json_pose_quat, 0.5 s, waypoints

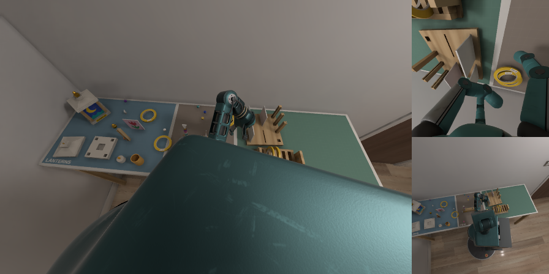R -20 -503 132, -19 -31 -93, 95 -29 -10, 104, tips 0 28 102, 66 38 152, -66 38 153. Base. Head -72 61. Camera 50 -62 740, 15 -46 -88, -95 -31 0
{"arm": {"position": [-0.020, -0.503, 0.132], "rotation": [0.069, 0.785, 0.591, -0.173], "gripper": 0.104, "thumb": [0.000, 0.028, 0.102], "index": [0.066, 0.038, 0.152], "middle": [-0.066, 0.038, 0.153]}, "base": [0.000, 0.000, 0.000], "head": [-1.258, 1.071]}

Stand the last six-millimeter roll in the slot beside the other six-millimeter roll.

{"arm": {"position": [0.019, -0.542, 0.083], "rotation": [0.198, 0.823, 0.528, -0.066], "gripper": 0.105, "thumb": [0.000, 0.029, 0.104], "index": [0.066, 0.039, 0.152]}}
